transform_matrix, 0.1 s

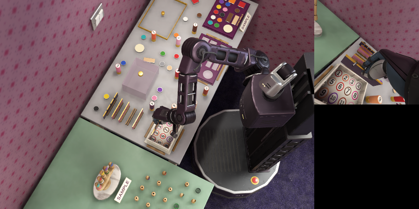R 480 20 132, 7 1 -100, 86 -51 5, 0, tips 13 34 104, 21 44 105, 5 44 105, -8 34 48, -18 34 44. Base. Camera 540 567 1801, -3 -35 -94, -100 5 2
matrix: 0.509 0.858 0.070 0.480 0.859 -0.511 0.012 0.020 0.046 0.054 -0.997 0.132; gripper: 0.000; thumb: 0.013 0.034 0.104; index: 0.021 0.044 0.105; middle: 0.005 0.044 0.105; ring: -0.008 0.034 0.048; little: -0.018 0.034 0.044
base: 0.000 0.000 0.000

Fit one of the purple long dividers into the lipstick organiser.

matrix: 0.514 0.855 0.077 0.445 0.856 -0.516 0.018 0.041 0.055 0.056 -0.997 0.114; thumb: 0.014 0.047 0.099; index: 0.018 0.037 0.102; middle: 0.004 0.038 0.102
